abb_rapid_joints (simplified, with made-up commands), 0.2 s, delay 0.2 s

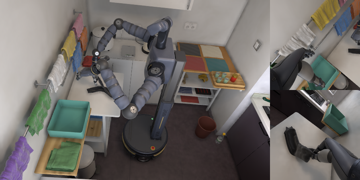R joints 102 20 -139 82 -29 30 112, 543 -75 137, -1 -12 -99, 6 99 -12, 0, tips 12 42 125, 16 54 126, 6 45 63, -10 43 56, -22 42 51. L joints 73 63 -41 113 76 -86 24, 525 279 442, 8 -2 -100, -94 32 -8, 96, tips 15 12 123, 21 -106 124, 4 -106 125, -13 -107 122, -28 -103 103. Torso joints 848. Base. Camera 257 1202 1370, -4 -69 -73, -99 -4 9
T_ROB_R: MoveAbsJ [102.1,19.9,-138.6,82.2,-29.5,30.0,111.9], v10, fine, tool0;
T_ROB_R: g_MoveTo 0.0;
T_ROB_R: Set_thumb [12.4,42.2,125.5];
T_ROB_R: Set_index [16.5,53.7,126.2];
T_ROB_R: Set_middle [6.2,44.9,62.9];
T_ROB_R: Set_ring [-10.2,42.8,55.6];
T_ROB_R: Set_little [-22.0,41.8,51.0];
T_ROB_L: MoveAbsJ [72.8,62.6,-41.4,112.9,76.4,-86.1,24.4], v10, fine, tool0;
T_ROB_L: g_MoveTo 96.0;
T_ROB_L: Set_thumb [15.2,11.9,123.0];
T_ROB_L: Set_index [20.9,-105.8,123.8];
T_ROB_L: Set_middle [4.0,-106.1,125.3];
T_ROB_L: Set_ring [-12.8,-106.6,121.6];
T_ROB_L: Set_little [-27.8,-103.1,102.9];
Set_torso [848.4];
Set_base [0.0,0.0,0.0];

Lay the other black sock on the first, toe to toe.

T_ROB_R: MoveAbsJ [99.4,16.5,-138.8,76.9,-32.5,32.0,114.2], v150, fine, tool0;
T_ROB_R: g_MoveTo 0.6;
T_ROB_R: Set_thumb [18.0,73.2,112.0];
T_ROB_R: Set_index [22.4,23.1,111.0];
T_ROB_R: Set_middle [6.2,44.8,62.8];
T_ROB_R: Set_ring [-10.3,43.0,55.3];
T_ROB_R: Set_little [-21.6,41.8,51.1];
T_ROB_L: Set_thumb [15.3,12.3,122.9];
T_ROB_L: Set_index [20.9,-105.3,124.0];
T_ROB_L: Set_middle [4.0,-105.9,125.3];
T_ROB_L: Set_ring [-12.8,-106.9,121.8];
T_ROB_L: Set_little [-27.6,-104.1,101.9];
